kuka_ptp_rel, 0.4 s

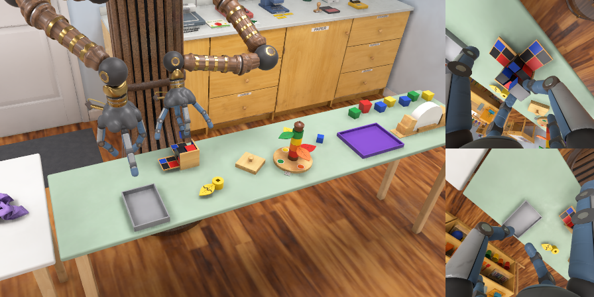R joints 46 106 -115 90 108 -66 -53, 747 -330 267, 0 0 -100, 1 100 0, 38, tips 0 -29 178, 143 0 160, 0 29 179, -146 0 158. L joints 27 58 -103 124 31 -101 94, 531 -42 130, 42 -1 -91, -91 1 -42, 25, tips 0 22 178, 116 0 177, 0 -22 178, -116 0 177. Torso joints 421. Base. Camera 1811 -499 1080, -71 35 -61, 42 91 4

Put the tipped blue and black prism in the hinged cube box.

R: PTP_REL {A1 -0.04, A2 -0.08, A3 -0.08, A4 -0.01, A5 -0.08, A6 0.08, A7 0.04}
R: GRIP(38.6)
L: PTP_REL {A1 0.93, A2 -0.91, A3 -3.26, A4 -3.65, A5 -2.99, A6 4.39, A7 -0.70}
L: GRIP(10.5)
SET_torso({t1 1.3})
